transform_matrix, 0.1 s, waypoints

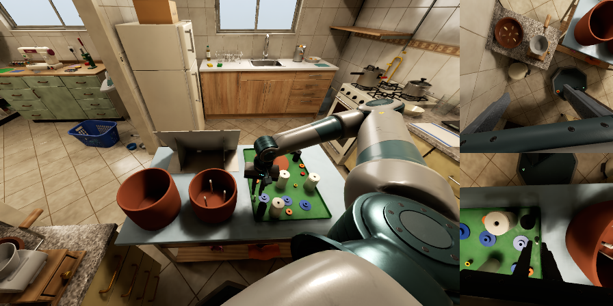R 391 -343 92, 0 0 -100, 62 78 0, 20. L 366 482 501, 0 0 -100, 0 -100 0, 128. Base. Head -31 43. Camera 125 -42 691, 63 -37 -68, -51 -86 0
right matrix: -0.781 0.624 -0.002 0.391 0.624 0.781 0.003 -0.343 0.003 0.001 -1.000 0.092; gripper: 0.020
left matrix: 1.000 0.001 -0.001 0.366 0.001 -1.000 -0.001 0.482 -0.001 0.001 -1.000 0.501; gripper: 0.128
base: 0.000 0.000 0.000
head: -0.538 0.752

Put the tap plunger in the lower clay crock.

right matrix: -0.791 0.612 0.002 0.396 0.612 0.791 0.001 -0.345 -0.001 0.002 -1.000 0.067
left matrix: 1.000 0.002 0.000 0.366 0.002 -1.000 0.000 0.483 0.000 0.000 -1.000 0.501
base: 0.000 0.000 0.001
head: -0.533 0.750
